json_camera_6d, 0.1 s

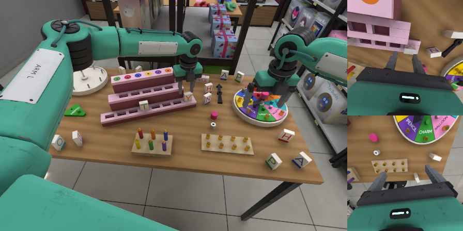R 308 -40 583, 0 67 74, 100 -1 1, 110. L 55 -114 755, -1 66 75, 97 -18 17, 42. Base. Camera 1391, 0 -67 -74
{"right": {"position": [0.308, -0.040, 0.583], "rotation": [-0.015, -0.740, 0.673, 1.000, -0.015, 0.007], "gripper": 0.110}, "left": {"position": [0.055, -0.114, 0.755], "rotation": [-0.242, -0.726, 0.643, 0.970, -0.175, 0.167], "gripper": 0.042}, "base": [0.000, 0.000, 0.000]}

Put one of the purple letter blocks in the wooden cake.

{"right": {"position": [0.307, -0.040, 0.583], "rotation": [-0.015, -0.740, 0.673, 1.000, -0.016, 0.006], "gripper": 0.110}, "left": {"position": [0.015, -0.106, 0.735], "rotation": [-0.110, -0.743, 0.660, 0.994, -0.077, 0.080], "gripper": 0.042}, "base": [0.000, 0.000, 0.000]}
